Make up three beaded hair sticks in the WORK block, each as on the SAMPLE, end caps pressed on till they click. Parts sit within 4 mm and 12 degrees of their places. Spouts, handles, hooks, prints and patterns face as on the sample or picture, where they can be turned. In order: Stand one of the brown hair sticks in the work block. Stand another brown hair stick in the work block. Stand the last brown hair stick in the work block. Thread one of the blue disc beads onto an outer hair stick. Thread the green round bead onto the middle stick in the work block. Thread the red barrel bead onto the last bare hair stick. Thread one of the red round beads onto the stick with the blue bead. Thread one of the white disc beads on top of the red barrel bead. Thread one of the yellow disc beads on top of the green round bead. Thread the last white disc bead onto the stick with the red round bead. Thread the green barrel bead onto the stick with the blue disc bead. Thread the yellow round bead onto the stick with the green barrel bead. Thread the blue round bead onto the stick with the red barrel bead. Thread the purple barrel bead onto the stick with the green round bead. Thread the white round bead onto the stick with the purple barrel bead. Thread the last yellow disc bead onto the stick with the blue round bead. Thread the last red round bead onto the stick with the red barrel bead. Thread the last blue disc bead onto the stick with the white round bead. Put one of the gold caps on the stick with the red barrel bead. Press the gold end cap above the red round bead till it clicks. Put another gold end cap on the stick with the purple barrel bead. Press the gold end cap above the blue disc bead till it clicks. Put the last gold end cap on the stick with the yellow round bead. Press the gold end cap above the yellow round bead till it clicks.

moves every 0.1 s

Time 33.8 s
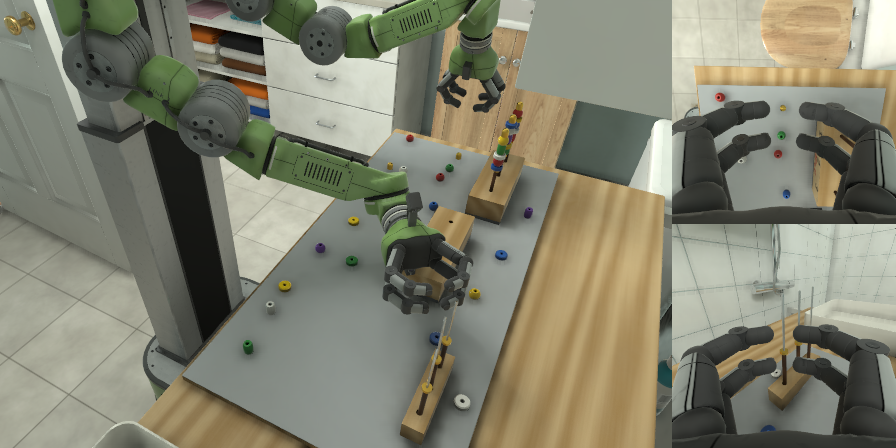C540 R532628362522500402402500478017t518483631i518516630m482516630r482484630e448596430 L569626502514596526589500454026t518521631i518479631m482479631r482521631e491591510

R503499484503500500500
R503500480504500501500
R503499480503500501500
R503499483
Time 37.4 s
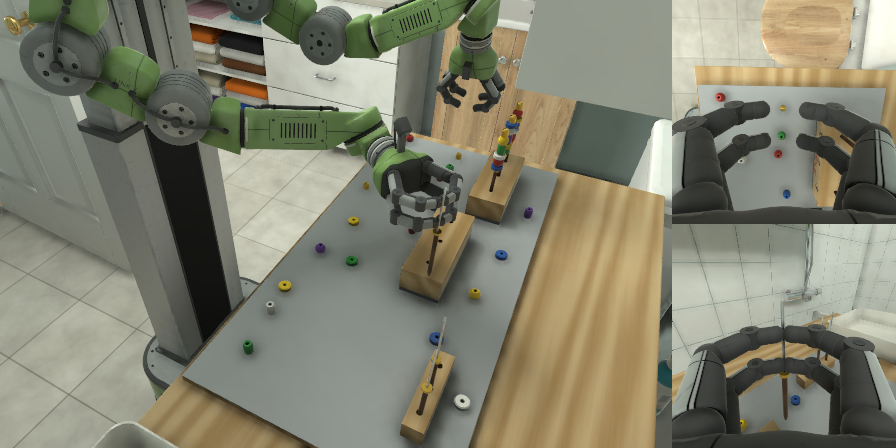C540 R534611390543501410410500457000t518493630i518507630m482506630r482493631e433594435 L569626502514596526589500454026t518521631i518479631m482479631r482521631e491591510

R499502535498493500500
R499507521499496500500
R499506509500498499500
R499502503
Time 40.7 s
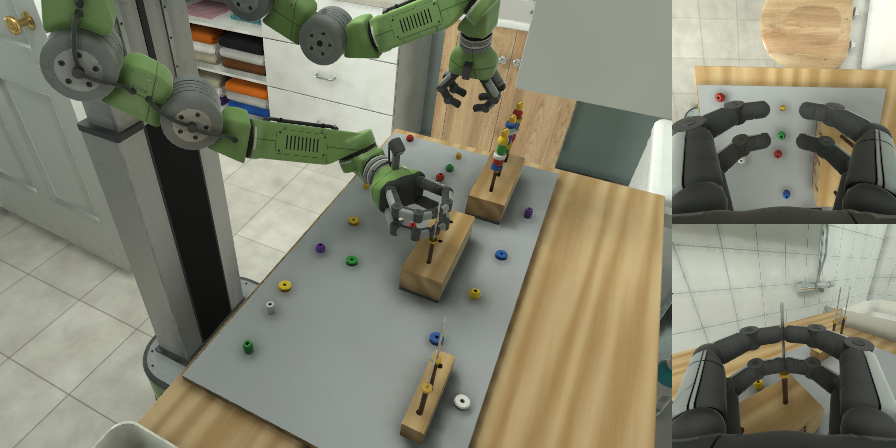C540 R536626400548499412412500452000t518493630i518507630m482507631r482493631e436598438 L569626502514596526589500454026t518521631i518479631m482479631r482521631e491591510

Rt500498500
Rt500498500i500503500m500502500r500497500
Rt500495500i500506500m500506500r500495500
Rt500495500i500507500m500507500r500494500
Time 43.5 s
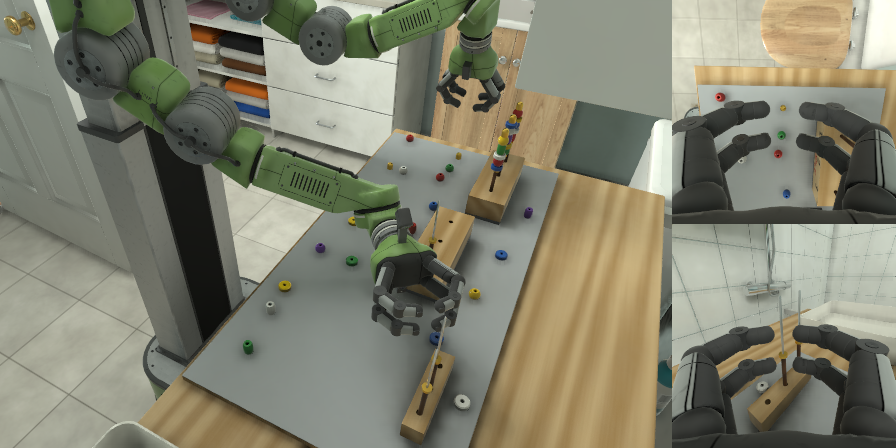C540 R527628353522500402402500478016t518484630i518516631m482516631r482484631e443598427 L568625502514596526589500454026t518521631i518479631m482479631r482521631e491591510

R500500499
R502500494499500500500
R503500488498500500500
R504499486498500499500
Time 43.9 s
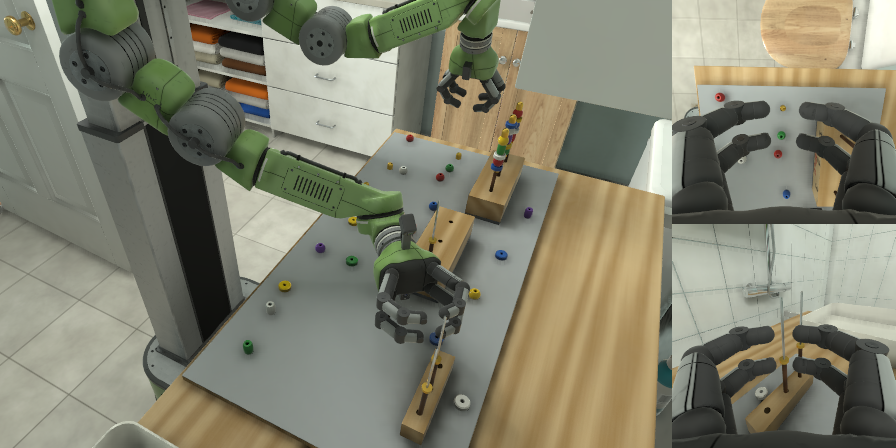C540 R528628350522498402402500478016t518484630i518516631m482516631r482484631e445598426 L569626502514596526589500454026t518521631i518479631m482479631r482521631e491591510

R503499486498500499500
R502499487
R501499490
R500499494
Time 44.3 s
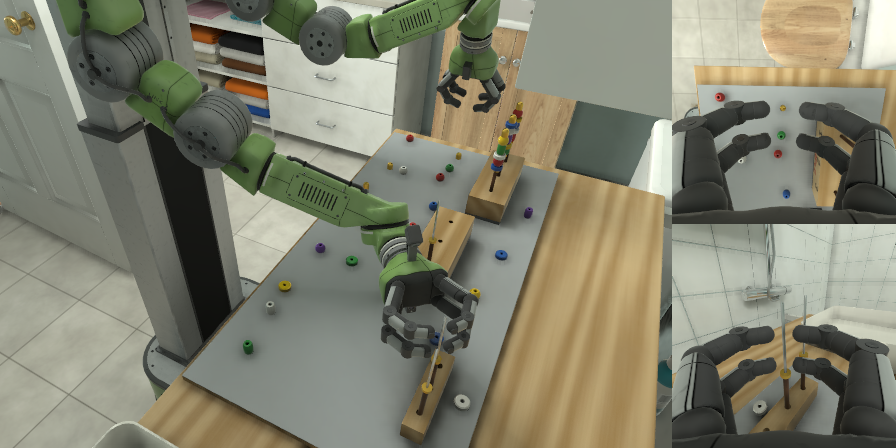C540 R530628344522496402402500478016t518484630i518516631m482516631r482484631e449598424 L569626502514596526589500454026t518521631i518479631m482479631r482521631e491591510

hold
hold
Rt500503500i500497500m500497500r500503500
Rt500505500i500495500m500495500r500505500
Rt500505500i500495500m500495500r500505500
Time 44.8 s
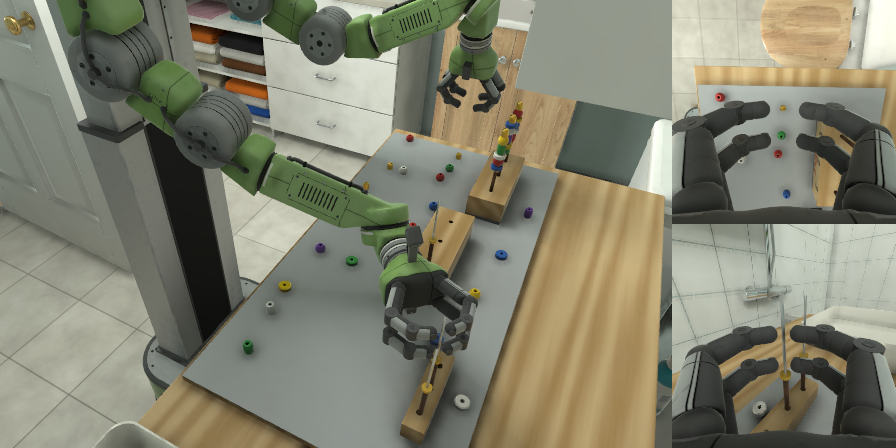C540 R530628344522497402402500478011t518487630i518514631m482514631r482486631e449598423 L569626502514596526589500454026t518521631i518479631m482479631r482521631e491591510

Rt500504500i500495500m500495500r500505500
Rt500503500i500495500m500495500r500505500
Rt500503500i500495500m500495500r500505500
Rt500503500i500495500m500495500r500505500
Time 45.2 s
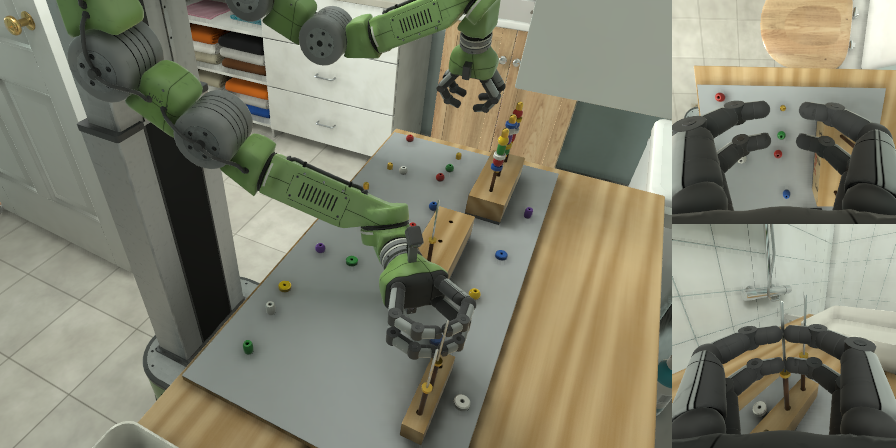C540 R530628344522497402402500478000t518492630i518507631m482507631r482493631e449598423 L569626502514596526589500454026t518521631i518479631m482479631r482521631e491591510

Rt500504500m500496500
Rt500499500i500499499m500498499r500502499
Rt500502498i500495497m500495497r500506497
Rt500505497i500491495m500491495r500509495
Rt500506497i500491495m500490494r500510494
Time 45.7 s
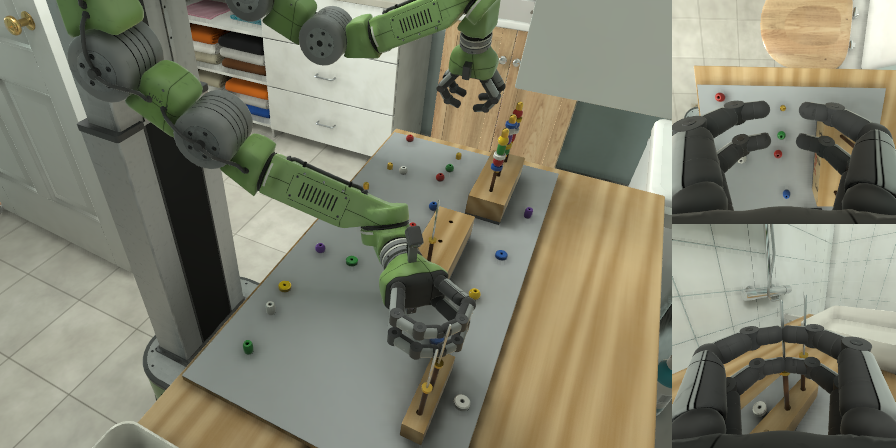C540 R530628344522497402402500478000t518493630i518505630m482506631r482494631e449598423 L569626502514596526589500454026t518521631i518479631m482479631r482521631e491591510

hold
Rt500501499i500497499m500496498r500504498
Ri500498499m500497498r500503498
Rt500501499
R500499501t500501499
Rm500497498
Rr500503498
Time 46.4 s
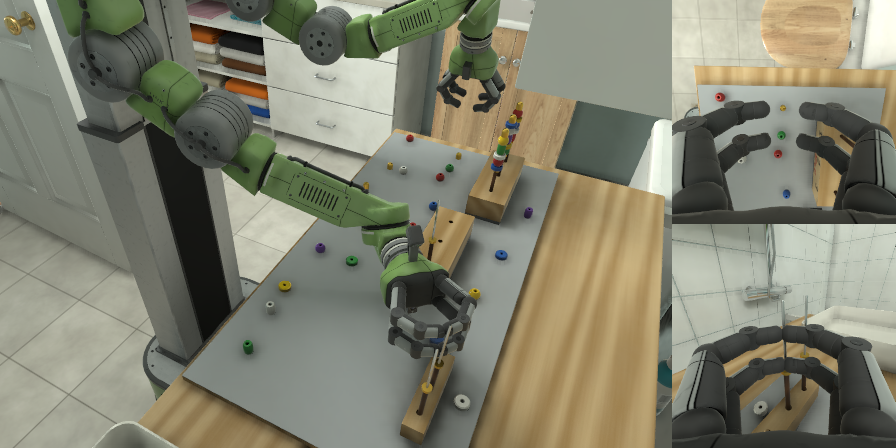C540 R530628344522497402402500478000t518492630i518505630m482506631r482494631e449597424 L569626502514596526589500454026t518521631i518479631m482479631r482521631e491591510

hold
Ri500498498m500497498
Rt500500499i500499498m500499498r500501498
Rt500496500i500504500m500504499r500496499
Rt500492500i500510500m500509500r500490500
Rt500492501i500511501m500510501r500489501
Rr500493501
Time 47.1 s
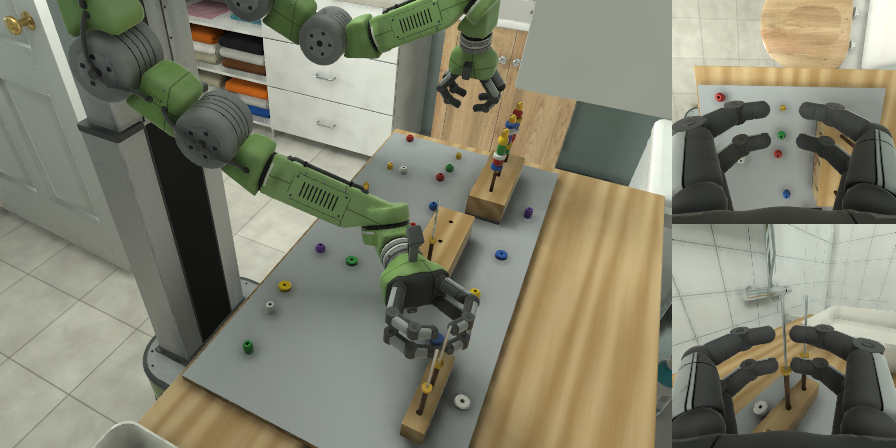C540 R530628344522497402402500478014t518484631i518515630m482515631r482484631e449597423 L569626502514596526589500454026t518521631i518479631m482479631r482521631e491591510

Rr500497500
Ri500501500m500501500
Rt500501500
hold
Rm500499500r500501500
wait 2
R496499509501500500500
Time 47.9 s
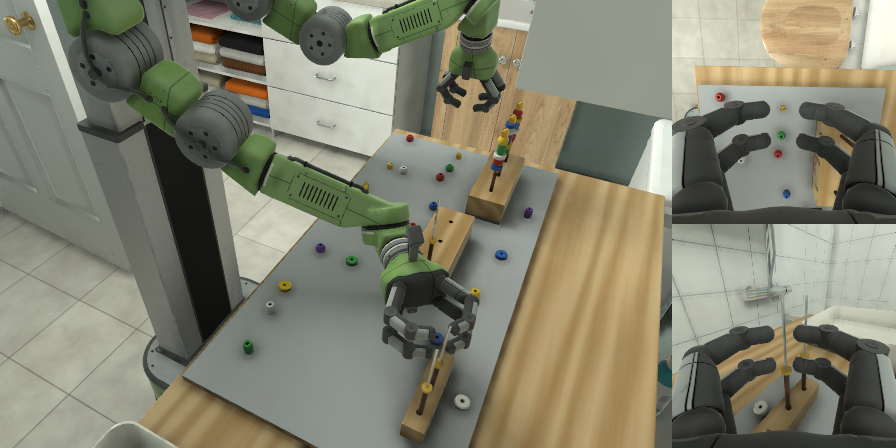C540 R530628344522497402402500478016t518484631i518517631m482516631r482484631e449597423 L569626502514596526589500454026t518521631i518479631m482479631r482521631e491591510

R493499518502500500500
R492499521502500500500
R494499520502500501500
R496499512
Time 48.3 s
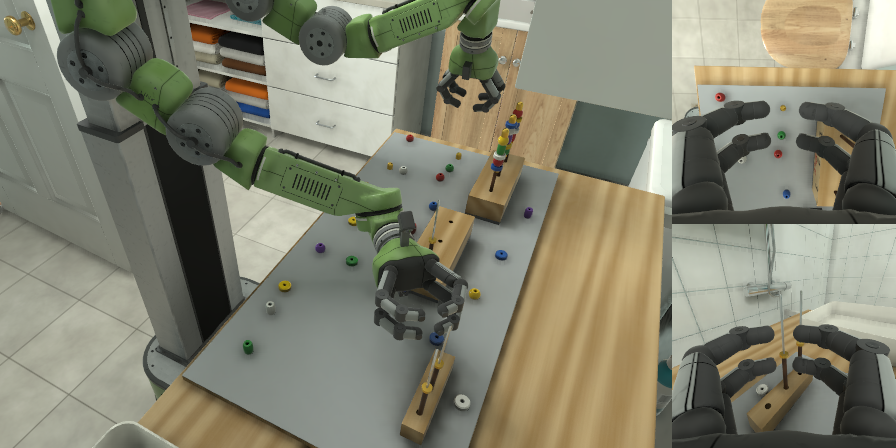C540 R528628353522500402402500478016t518484631i518517631m482516631r482484630e444598427 L569625502514596526589500454026t518521631i518479631m482479631r482521631e491591510

R498499504500500500500
hold
R499500499
R499500498
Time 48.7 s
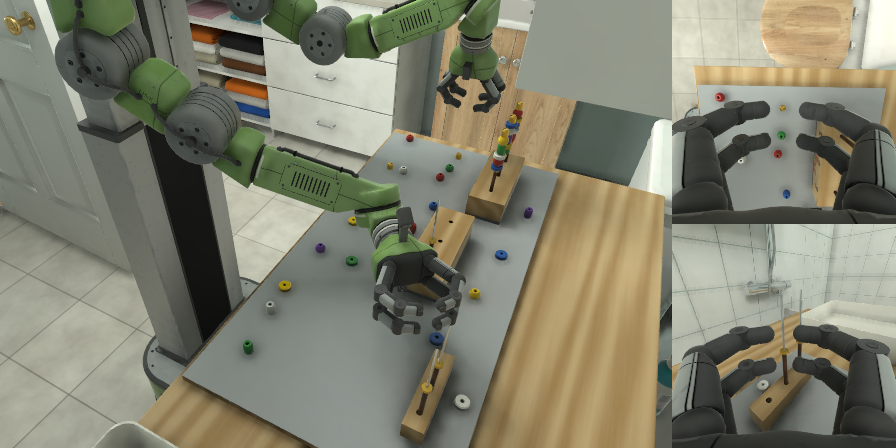C540 R528628353522500402402500478016t518484631i518517631m482516631r482484630e444598427 L569626502514596526589500454026t518521631i518479631m482479631r482521631e491591510

R501499492501500500500
R503499484503500500500
R504499479504500501500
R505500479503500501500
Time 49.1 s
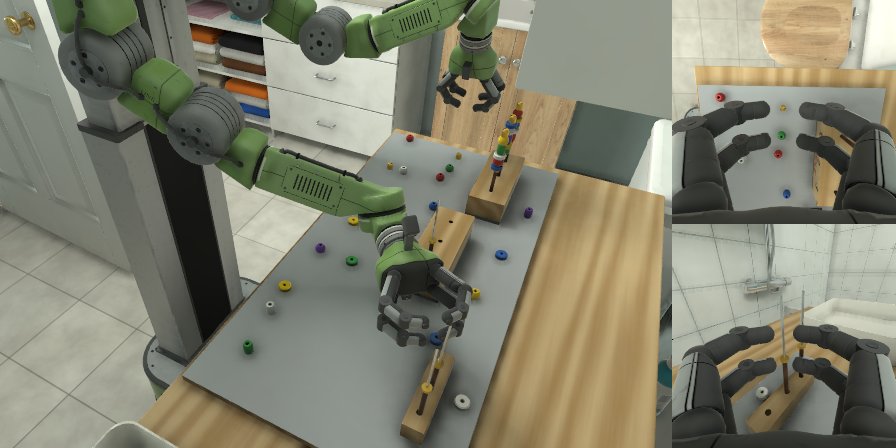C540 R529628347522503402402500478016t518484631i518517631m482516631r482484630e446597425 L569626502514596526589500454026t518521631i518479631m482479631r482521631e491591510

R504500482502500500500
R502500486
R500499493
hold
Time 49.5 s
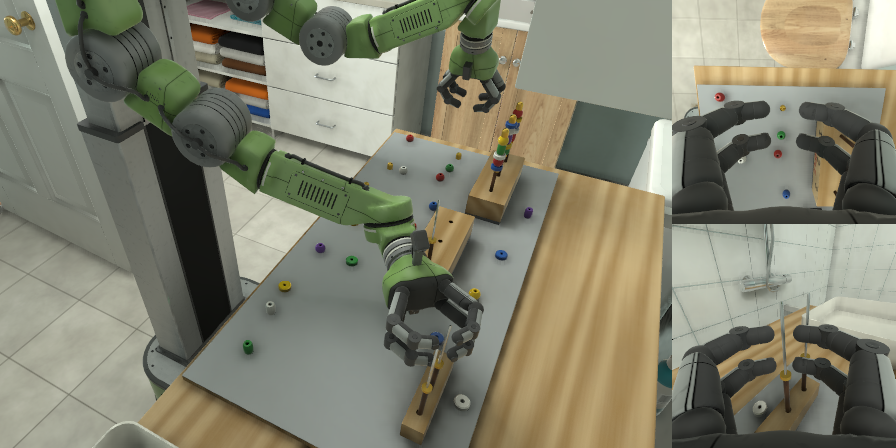C540 R531629341522505402402500478016t518484631i518517631m482516631r482484630e448596423 L569626502514596526589500454026t518521631i518479631m482479631r482521631e491591510

hold
Rt500503500i500497500m500497500r500503500
Rt500505500i500495500m500495500r500505500
Ri500495500m500495500r500505500
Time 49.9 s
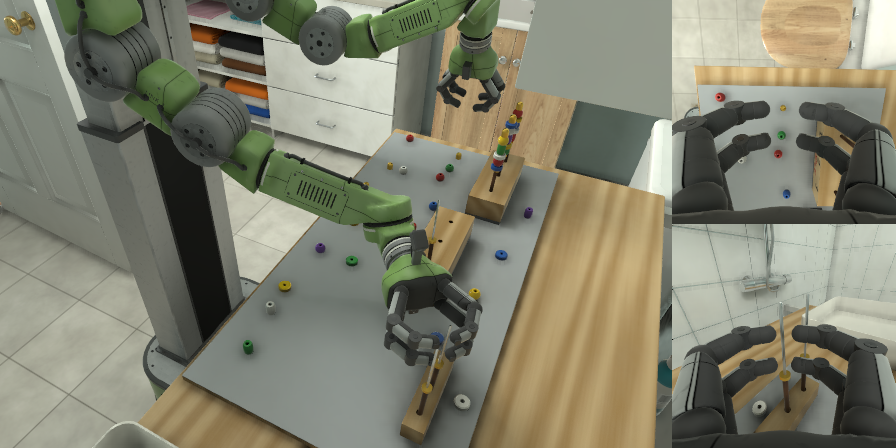C540 R531628341522505403402500478011t518487631i518514631m482514631r482486631e448596423 L569626502514596526589500454026t518521631i518479631m482479631r482521631e491591510

Rt500504500i500495500m500495500r500505500
R499499500t500503500i500495500m500495500r500505500
Rt500503500i500495500m500495500r500505500
Rt500504500i500495500m500495500r500505500
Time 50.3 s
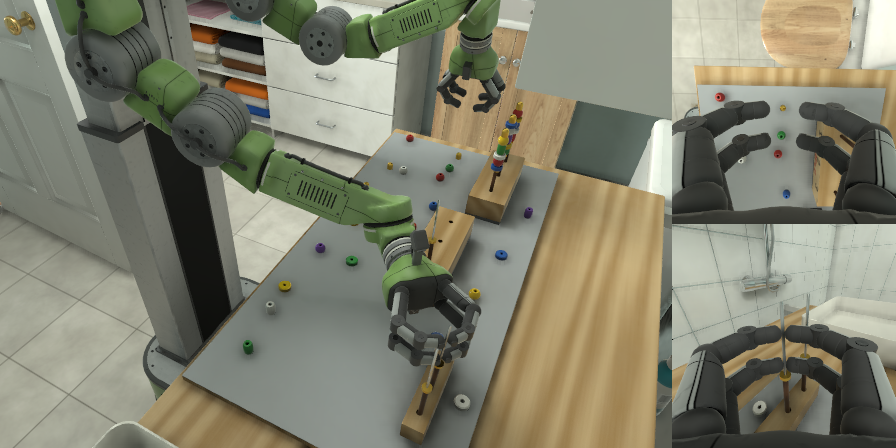C540 R531628341522505403402500478002t518491631i518508631m482509631r482492631e448596423 L569626502514596526589500454026t518521631i518479631m482479631r482521631e491591510

Rt500500499i500499499m500498499r500501499
Rt500502497i500496496m500495496r500504496
Rt500504496i500493495m500492494r500507495
Ri500493496m500492495r500508495
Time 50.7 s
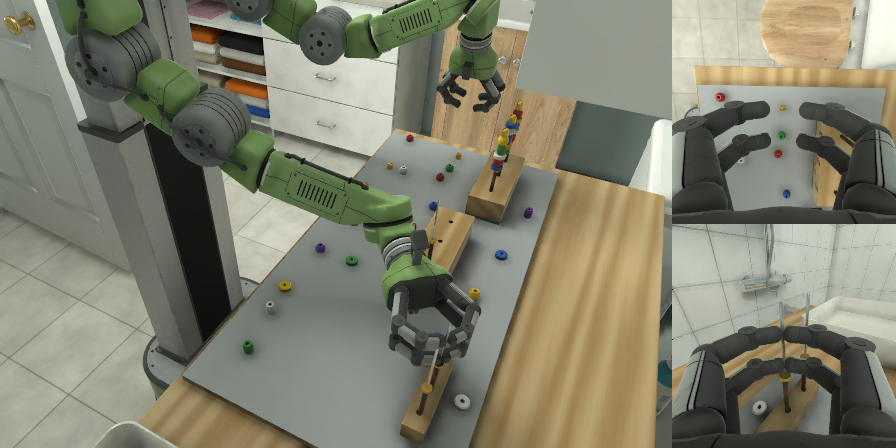C540 R531628341522505403402500478000t518492630i518507630m482507630r482493630e448596423 L569626502514596526589500454026t518521631i518479631m482479631r482521631e491591510

hold
hold
R499490500
R499481501
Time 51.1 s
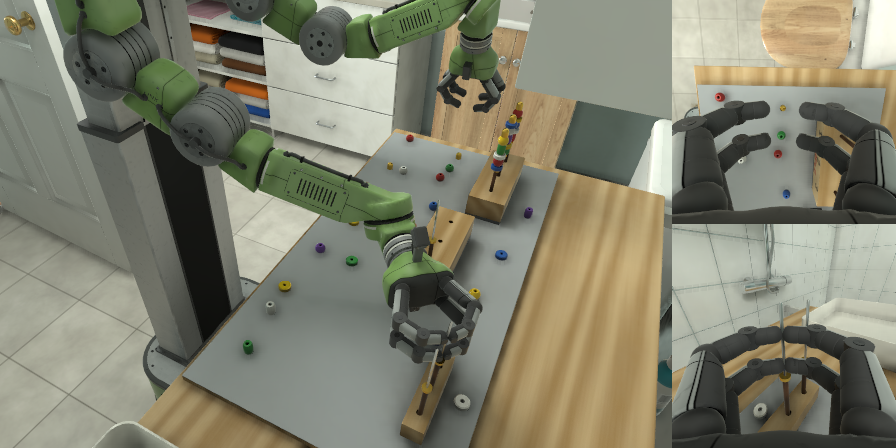C540 R531627341522505403402500478000t518492630i518506629m482507630r482493630e448596423 L569626502514596526589500454026t518521631i518479631m482479631r482521631e491591510

R497476504
R495476510
R490479523500498500500
R485483535499496500500
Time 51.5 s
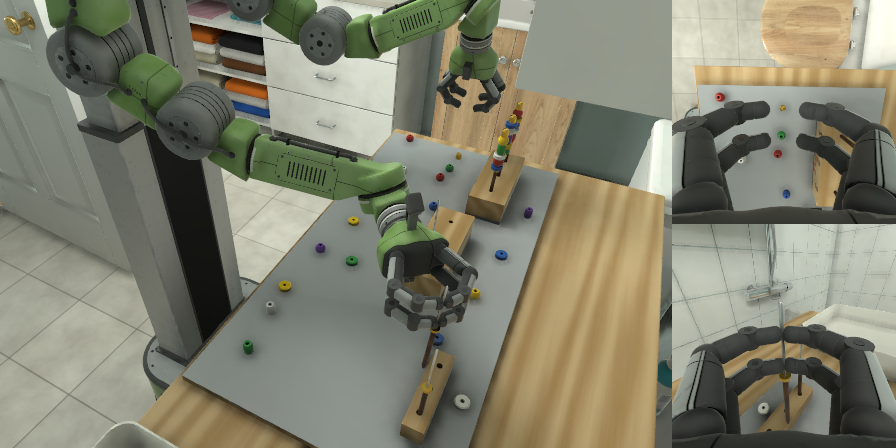C540 R528617348524506403403500476000t518492630i518506629m482507630r482493630e442595426 L569626502514596526589500454026t518521631i518479631m482479631r482521631e491591510

R481485542498496500500
R480485545498496500500
R481485546499495499500
R482485547499495499500
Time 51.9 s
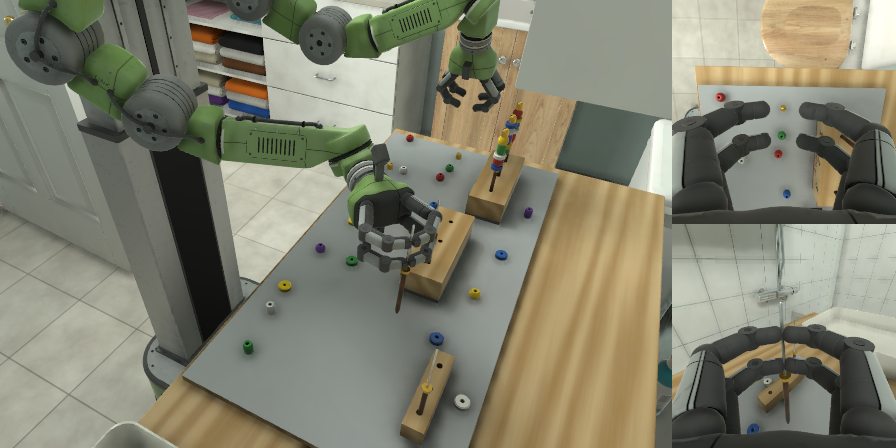C540 R520610368531504405405500469000t518492630i518506629m482507630r482493630e426595432 L569626502514596526589500454026t518521631i518479631m482479631r482521631e491591510

R487487548498496499500
R493490549498496500500
R504495549498495500500
R514499547499495499500
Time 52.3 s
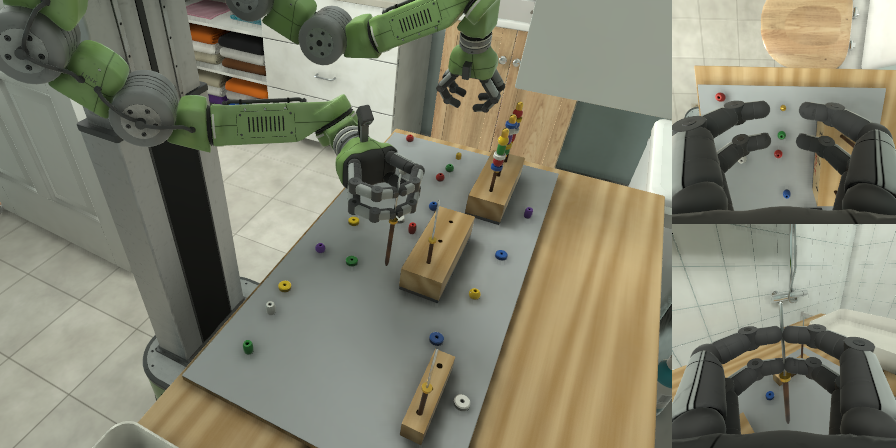C540 R520607389538502408408500462000t518492630i518506629m482507630r482493630e420594433 L568625502514596526589500454026t518521631i518479631m482479631r482521631e491591510

R524504543499495499500
R532509538499495500500
R536511534499495500500
R536511530499495499500
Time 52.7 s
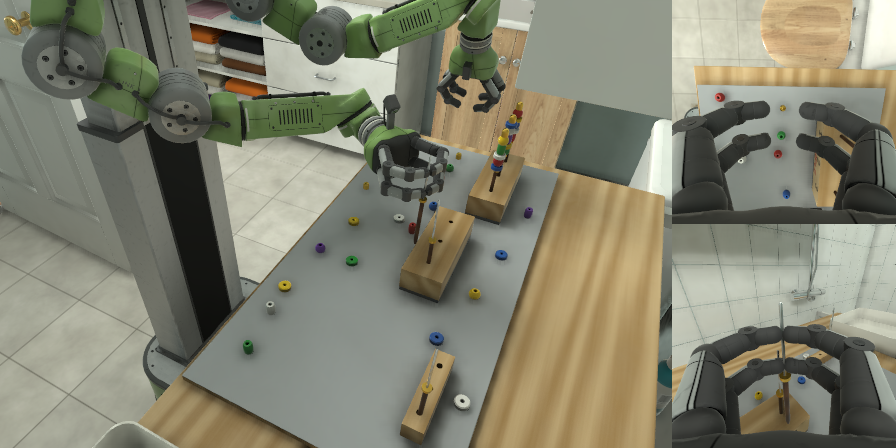C540 R534611405544500410410500456000t518492630i518506629m482507630r482493630e432595438 L569626502514596526589500454026t518521631i518479631m482479631r482521631e491591510

R528508523500496499500
R519506515500497500500
R509503507
R502500502
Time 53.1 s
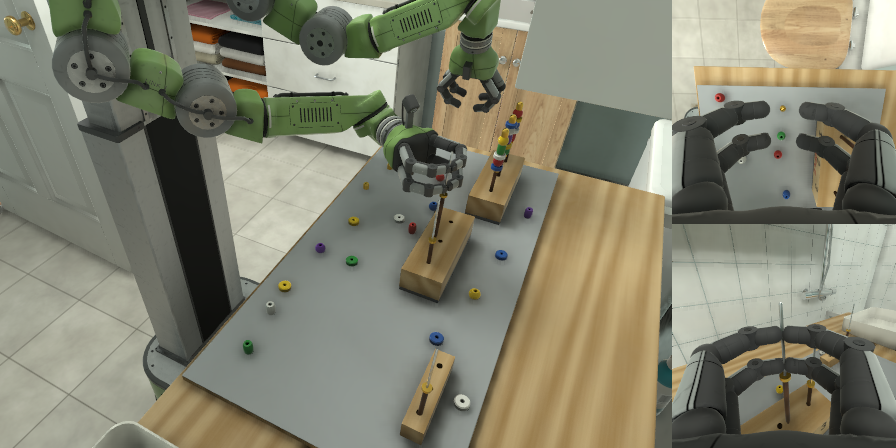C540 R542613411547500412412500453000t518492630i518506629m482507630r482493630e441595442 L569626502514596526589500454026t518521631i518479631m482479631r482521631e491591510

hold
hold
hold
hold
R500500500
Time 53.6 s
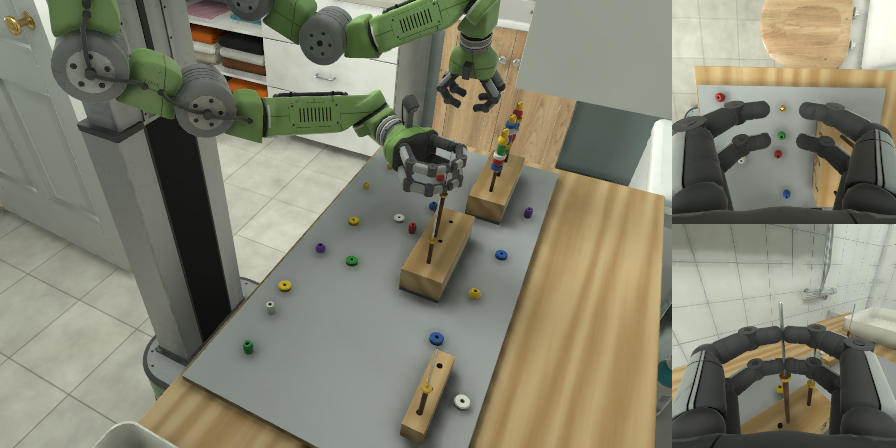C540 R542613411547500412412500453000t518492630i518506629m482507630r482493630e441595442 L569626502514596526589500454026t518521631i518479631m482479631r482521631e491591510

R501501501i500495498m500492495
R502502502
R503502502
R503503502499499499500
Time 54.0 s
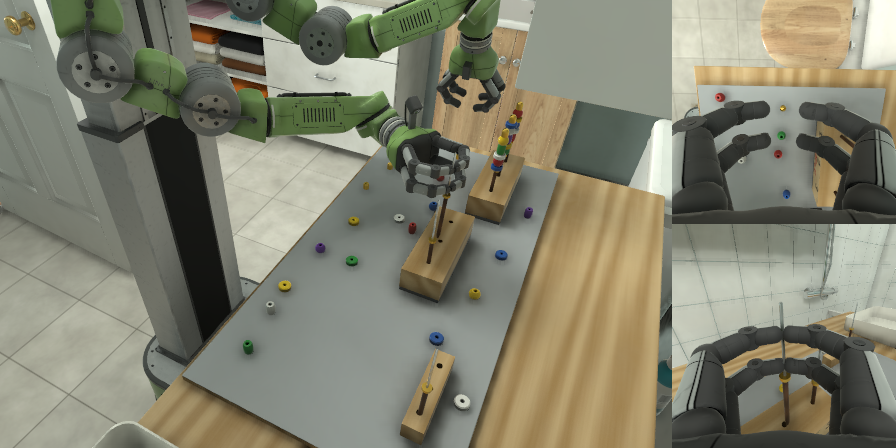C540 R543614412547500412412500453000t518492630i518507630m482507630r482493630e443594443 L569626502514596526589500454026t518521631i518479631m482479631r482521631e491591510

R503503502
R501503501500500500500e505495502
R500504500e504495501
R499505500e503499501
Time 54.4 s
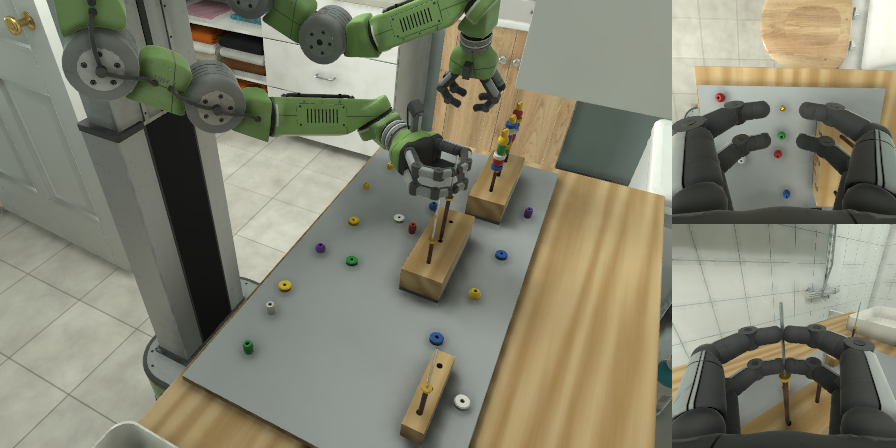C540 R545615412548499412412500452000t518492630i518507630m482507630r482493630e445593443 L569625502514596526589500454026t518521631i518479631m482479631r482521631e491591510

R498506500e501502500
R499504500
R499504499
R499505499
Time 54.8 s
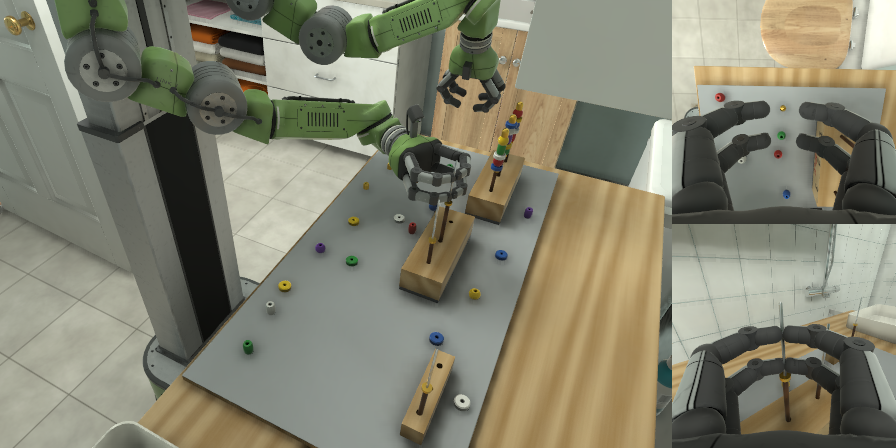C540 R544618412548499412412500452000t518492630i518507630m482507630r482493630e445594443 L569626502514596526589500454026t518521631i518479631m482479631r482521631e491591510

R498505500
R498505500
R498505499
R498505499
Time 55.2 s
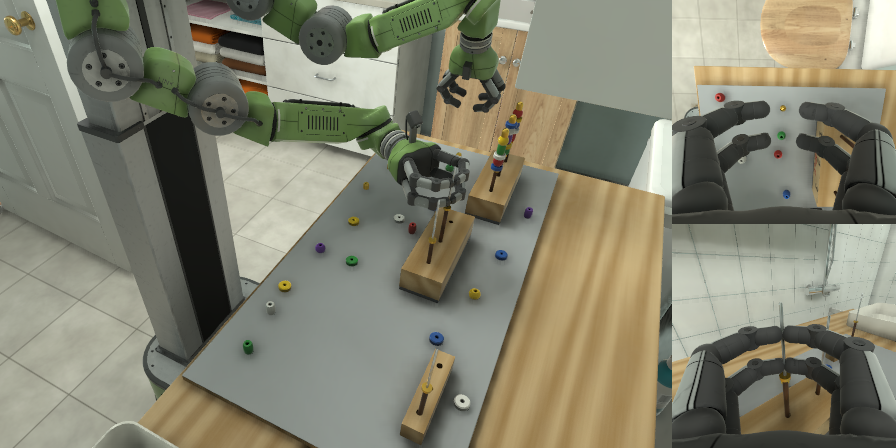C540 R544621412548499412412500452000t518492630i518507630m482507630r482493630e446595444 L569626502514596526589500454026t518521631i518479631m482479631r482521631e491591510

R498505500
R499505500
R499505499
R498505499
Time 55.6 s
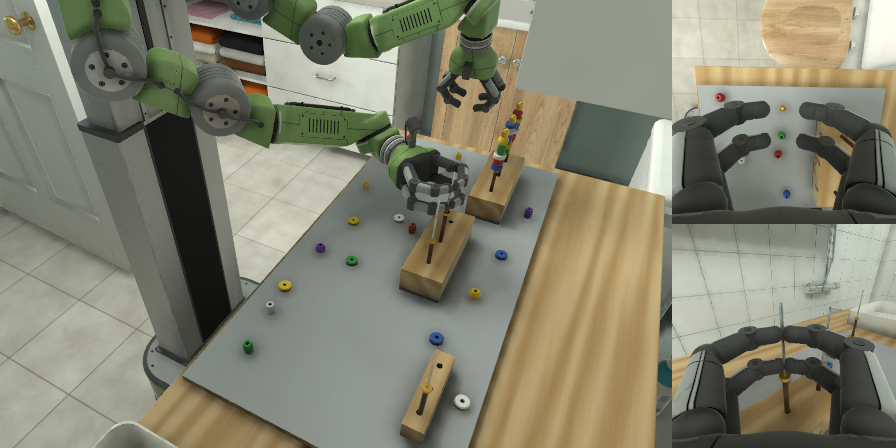C540 R544623412548499412412500452000t518492630i518507630m482507630r482493630e446595444 L569626502514596526589500454026t518521631i518479631m482479631r482521631e491591510

R498505500
R498505500
R498505499
R499503499t500502499i500497498m500496498r500504498
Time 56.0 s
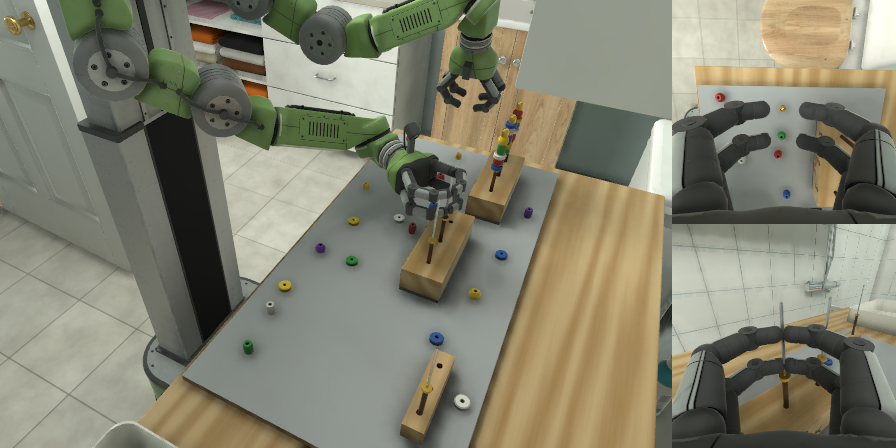C540 R544626412548499412412500452000t518492630i518507630m482507630r482493630e447596444 L569626502514596526589500454026t518521631i518479631m482479631r482521631e491591510

R499501500t500499500i500499500m500499500r500501500
Ri500501500m500501500r500499500
Rt500498500i500502500m500502500r500499500
Ri500502499m500502499r500498499
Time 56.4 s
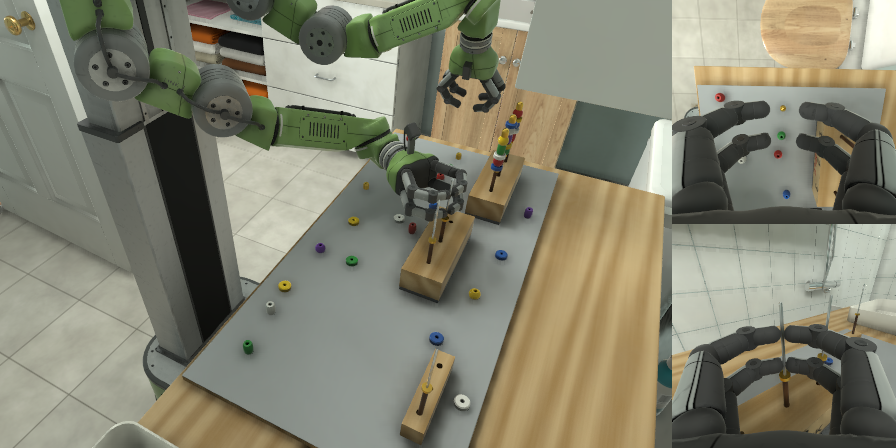C540 R544626412548499412412500452003t518490630i518508630m482509631r482491630e447596444 L569626502514596526589500454026t518521631i518479631m482479631r482521631e491591510

Rt500497500i500503500m500503500r500497500
Rt500497500i500505500m500505500r500495500
Rt500497500
Ri500504500
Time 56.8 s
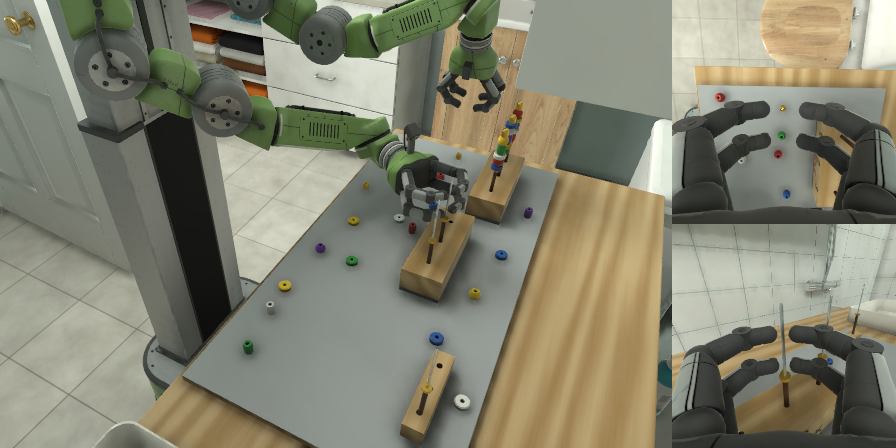C540 R544626412548499412412500452011t518486630i518513630m482514630r482486630e447596444 L569626502514596526589500454026t518521631i518479631m482479631r482521631e491591510

hold
hold
hold
R492497507
R483496513t500498500i500501500m500502500r500498500
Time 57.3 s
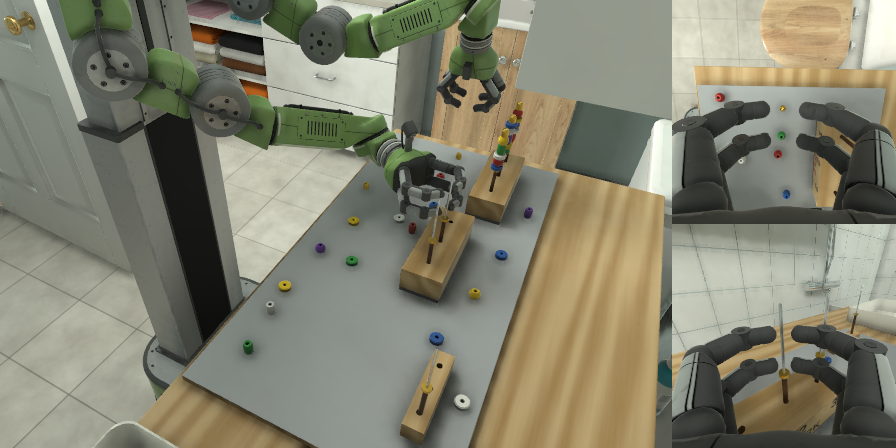C540 R543626413548499412412500452013t518486630i518515630m482514630r482486630e446596444 L569626502514596526589500454026t518521631i518479631m482479631r482521631e491591510

R468498504500502500500
R455499491500503500500
R447501483500504500500
R446501480500505499500
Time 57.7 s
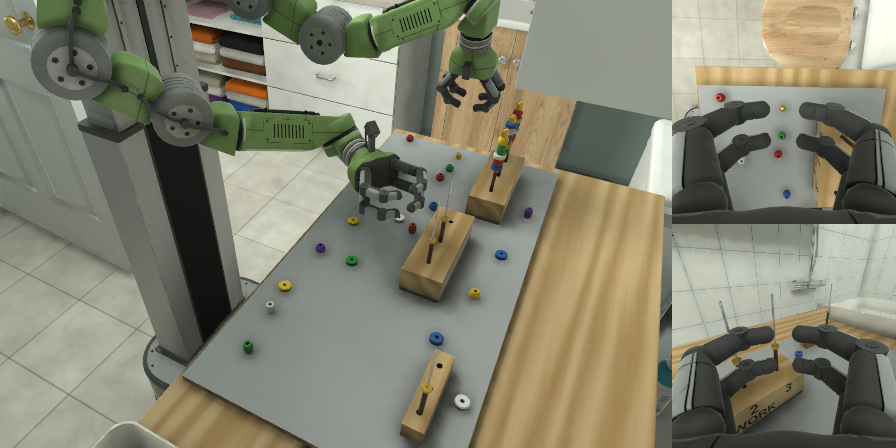C540 R526625412545500411411500455015t518484630i518515630m482516630r482484630e431598440 L569626502514596526589500454026t518521631i518479631m482479631r482521631e491591510

R448502478499505499500
R451502475499505500500
R460502466499506500500
R471502456500506499500
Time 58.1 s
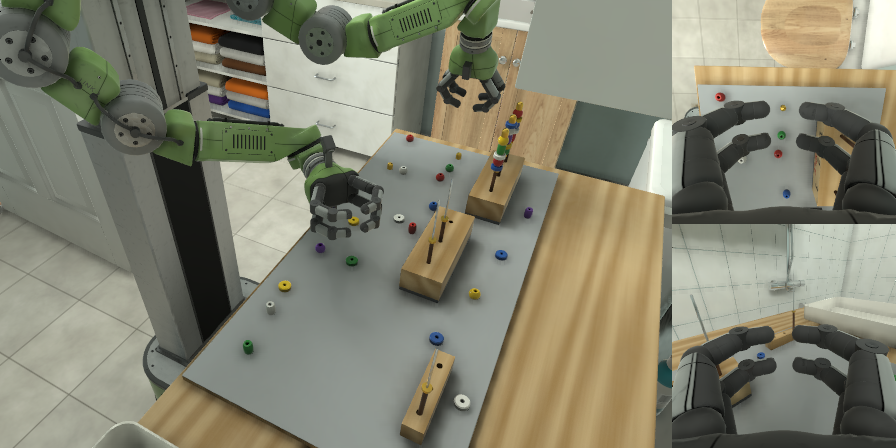C540 R504626397538500408408500462015t518484630i518516630m482516630r482484630e414597433 L569626502514596526589500454026t518521631i518479631m482479631r482521631e491591510

R488502450500506499500
R504502448499505500500
R517501449500505500500
R523501450500505500500
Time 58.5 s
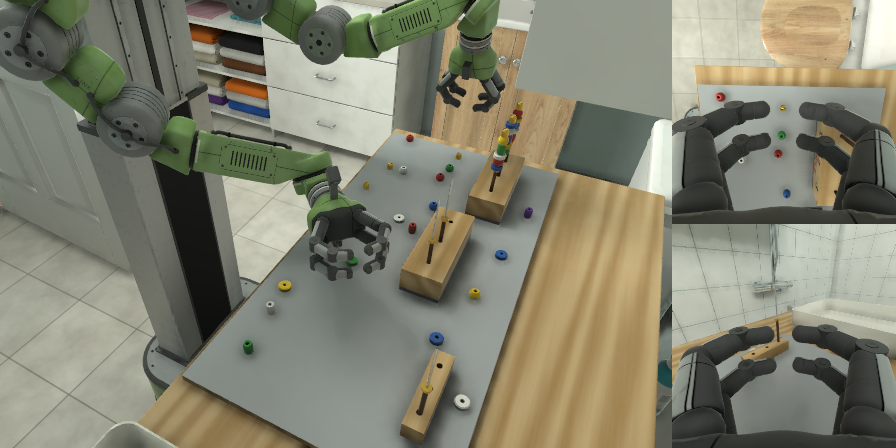C540 R506627378532500405405500468015t518484630i518516630m482516630r482484630e415599433 L568625502514596526589500454026t518521631i518479631m482479631r482521631e491591510

R525501451500504500500
R525501451501504500500
R524501451501504500500
R523501452501504500500
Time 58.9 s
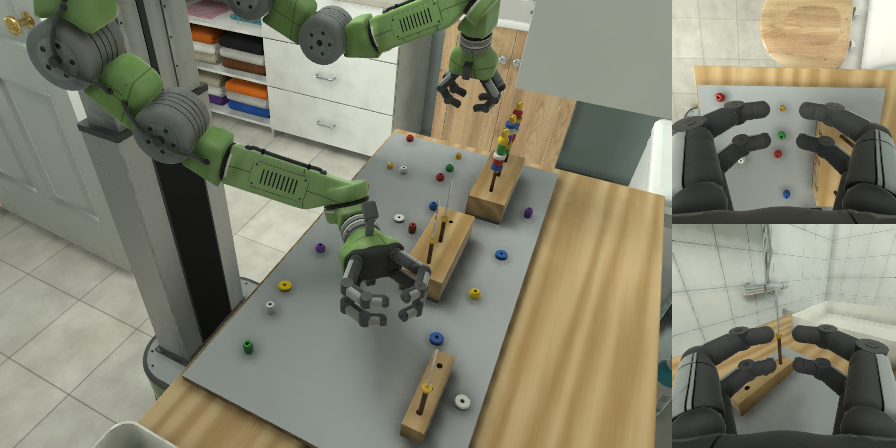C540 R518628354524499403403500476015t518484630i518516630m482516630r482484630e430600430 L569626502514596526589500454026t518521631i518479631m482479631r482521631e491591510

R519500461501503500500
R514499473501502500500
R506500486
hold
